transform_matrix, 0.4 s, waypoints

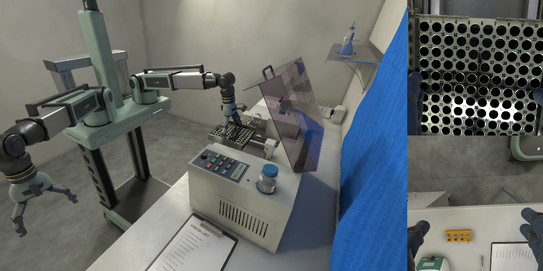R 403 -579 245, 7 0 -100, 0 100 0, 121, tips 0 -70 146, 12 68 147, -12 68 146. L 682 127 283, 18 5 -98, 1 -100 -5, 126, tips 0 82 137, 12 -77 147, -12 -77 147. Camera 996 -640 760, -45 72 -53, 85 53 1
right matrix: -0.998 -0.004 0.067 0.403 -0.004 1.000 -0.002 -0.579 -0.067 -0.002 -0.998 0.245; gripper: 0.121; thumb: 0.000 -0.070 0.146; index: 0.012 0.068 0.147; middle: -0.012 0.068 0.146
left matrix: 0.984 0.010 0.180 0.682 0.001 -0.999 0.053 0.127 0.180 -0.052 -0.982 0.283; gripper: 0.126; thumb: 0.000 0.082 0.137; index: 0.012 -0.077 0.147; middle: -0.012 -0.077 0.147

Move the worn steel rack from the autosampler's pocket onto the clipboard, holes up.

right matrix: -0.998 -0.004 0.068 0.403 -0.004 1.000 -0.002 -0.579 -0.068 -0.002 -0.998 0.245; thumb: 0.000 -0.069 0.145; index: 0.012 0.069 0.147; middle: -0.012 0.069 0.146
left matrix: 0.984 0.010 0.177 0.573 0.001 -0.999 0.053 0.133 0.178 -0.052 -0.983 0.325; thumb: 0.000 0.122 0.101; index: 0.012 -0.107 0.116; middle: -0.012 -0.105 0.118
